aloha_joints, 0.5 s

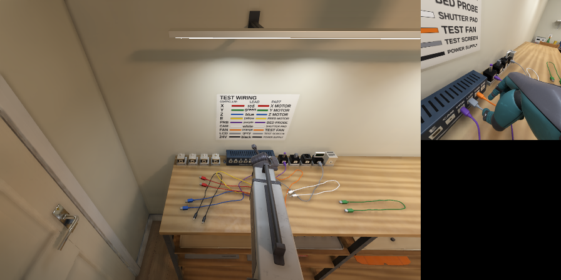R joints 27 78 66 -34 -42 95, 634 -358 934, 50 -2 -86, -4 -100 0, 5, tips 14 31 121, 16 68 123, 7 34 76, -8 29 70, -17 31 62. Torso joints 714. Base. Camera 35 145 1704, 74 -23 -64, -30 -95 0
[0.472, 1.361, 0.066, -0.602, -0.729, 1.650, 0.05, 0.014, 0.031, 0.121, 0.016, 0.068, 0.123, 0.007, 0.034, 0.076, -0.008, 0.029, 0.070, -0.017, 0.031, 0.062, 0.714, 0.000, 0.000, 0.000]

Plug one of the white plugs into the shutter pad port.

[0.812, 1.348, 0.045, 0.446, -0.622, 0.139, 0.12, 0.015, 0.027, 0.122, 0.015, 0.069, 0.123, 0.007, 0.036, 0.084, -0.009, 0.031, 0.077, -0.018, 0.032, 0.067, 0.714, 0.000, 0.000, 0.000]
